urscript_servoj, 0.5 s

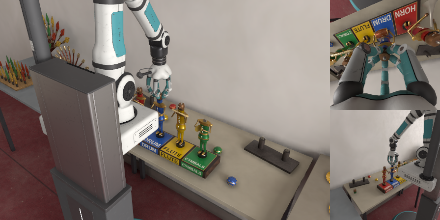R joints -10 -1 142 0 41 -8, 372 52 267, -1 -1 -100, 95 30 -2, 21, tips 0 -21 146, 19 -6 146, 10 15 146, -10 14 146, -19 -6 146. Torso joints 743. Base. Camera -527 -656 905, 67 51 -53, 60 -80 0
servoj([-0.1662, -0.0251, 2.4703, -0.0082, 0.7118, -0.1340])
rq_move(220)
set_thumb([0.000, -0.021, 0.146])
set_index([0.019, -0.006, 0.146])
set_middle([0.010, 0.015, 0.146])
set_ring([-0.010, 0.014, 0.146])
set_little([-0.019, -0.006, 0.146])
set_torso([0.743])
set_base([0.000, 0.000, 0.0000])

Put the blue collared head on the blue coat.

servoj([-0.1662, 0.0057, 2.4768, -0.0086, 0.6740, -0.1335])
rq_move(244)
set_thumb([0.000, -0.013, 0.142])
set_index([0.008, -0.002, 0.140])
set_middle([0.005, 0.005, 0.140])
set_ring([-0.003, 0.005, 0.140])
set_little([-0.008, -0.004, 0.140])
